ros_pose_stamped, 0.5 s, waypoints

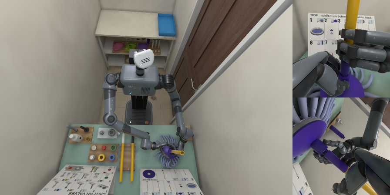R 584 272 982, 72 70 3, -70 72 5, 51, tips 16 16 123, 27 85 125, 6 82 125, -16 83 121. L 559 299 893, 18 -61 -77, -98 -16 -10, 24, tips 20 -24 122, 25 -66 126, 6 -64 125, -13 -55 120. Base. Camera 616 5 2051, -44 5 -90, -1 100 6
right_pose: {position: {x: 0.5837, y: 0.2725, z: 0.9817}, orientation: {x: -0.245, y: 0.652, z: 0.287, w: 0.658}}
right_gripper: {position: 0.0511}
right_thumb: {thumb_x: 0.0165, thumb_y: 0.0157, thumb_z: 0.1230}
right_index: {index_x: 0.0270, index_y: 0.0847, index_z: 0.1245}
right_middle: {middle_x: 0.0056, middle_y: 0.0820, middle_z: 0.1250}
right_ring: {ring_x: -0.0158, ring_y: 0.0825, ring_z: 0.1210}
left_pose: {position: {x: 0.5589, y: 0.2989, z: 0.8930}, orientation: {x: 0.706, y: -0.623, z: 0.286, w: 0.178}}
left_gripper: {position: 0.0242}
left_thumb: {thumb_x: 0.0200, thumb_y: -0.0243, thumb_z: 0.1224}
left_index: {index_x: 0.0252, index_y: -0.0665, index_z: 0.1260}
left_middle: {middle_x: 0.0056, middle_y: -0.0635, middle_z: 0.1253}
left_ring: {ring_x: -0.0133, ring_y: -0.0548, ring_z: 0.1197}
base: {forward: 0.0000, left: 0.0000, turn_left: 0.000}

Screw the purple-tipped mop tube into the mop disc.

right_pose: {position: {x: 0.6212, y: 0.3011, z: 0.9789}, orientation: {x: -0.241, y: 0.657, z: 0.284, w: 0.656}}
right_gripper: {position: 0.0428}
right_thumb: {thumb_x: 0.0166, thumb_y: 0.0157, thumb_z: 0.1230}
right_index: {index_x: 0.0258, index_y: 0.0714, index_z: 0.1245}
right_middle: {middle_x: 0.0056, middle_y: 0.0772, middle_z: 0.1249}
right_ring: {ring_x: -0.0153, ring_y: 0.0772, ring_z: 0.1210}
left_pose: {position: {x: 0.5575, y: 0.2996, z: 0.8739}, orientation: {x: 0.711, y: -0.618, z: 0.277, w: 0.192}}
left_gripper: {position: 0.0091}
left_thumb: {thumb_x: 0.0248, thumb_y: -0.0758, thumb_z: 0.0932}
left_index: {index_x: 0.0219, index_y: -0.0288, index_z: 0.1072}
left_middle: {middle_x: 0.0056, middle_y: -0.0432, middle_z: 0.1157}
left_ring: {ring_x: -0.0135, ring_y: -0.0553, ring_z: 0.1208}
